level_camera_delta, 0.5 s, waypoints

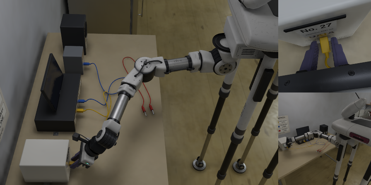R -219 1250 792, -63 78 -1, -1 1 100, 26. Base. Camera 1304, 3 72 70, 100 -4 0

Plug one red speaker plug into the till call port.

R544464520500474500500
